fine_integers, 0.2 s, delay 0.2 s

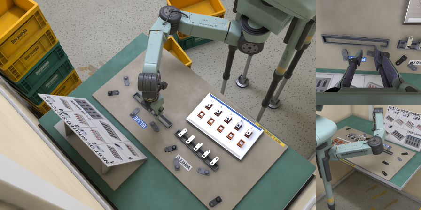R 724 -117 87, 0 1 -100, -2 100 1, 32. Base. Camera 1084 375 1376, -27 -35 -90, -68 73 -8
72373,-11702,8733,369,-31367,-101,3185,0,0,0

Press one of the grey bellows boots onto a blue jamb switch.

76512,-18716,8322,362,-31419,15,3186,-6,-12,1
